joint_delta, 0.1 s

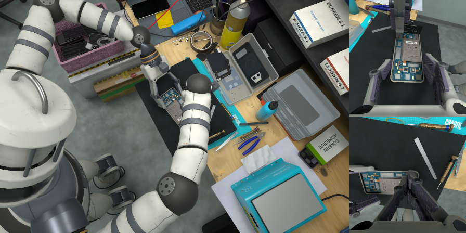R joints 130 -5 61 61 122 75 45, 482 34 67, 1 0 -100, 20 -98 0, 1. L joints 116 58 67 101 139 41 -61, 440 125 45, 8 -76 -64, -97 -21 12, 73. Torso joints 391. Camera 313 -166 928, 12 24 -96, 89 -45 0

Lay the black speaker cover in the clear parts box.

R517481509468489527442499 L499500500500500499499489
